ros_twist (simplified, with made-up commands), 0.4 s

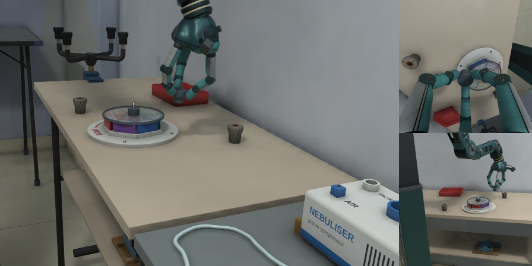R 458 203 118, -25 -3 -97, -96 -10 26, 28, tips 0 -22 152, 19 11 151, -19 11 151. Base. Camera 854 -667 338, -35 88 -31, 92 39 5

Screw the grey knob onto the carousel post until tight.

twist: {linear: {x: -0.004, y: 0.012, z: 0.002}, angular: {x: 0.00, y: 0.00, z: 0.01}}
gripper: {position: 0.013}
thumb: {thumb_x: 0.000, thumb_y: 0.000, thumb_z: 0.000}
index: {index_x: 0.002, index_y: 0.002, index_z: 0.002}
middle: {middle_x: 0.000, middle_y: 0.000, middle_z: 0.000}
cmd_vel: {linear: {x: 0.000, y: 0.000}, angular: {z: 0.000}}
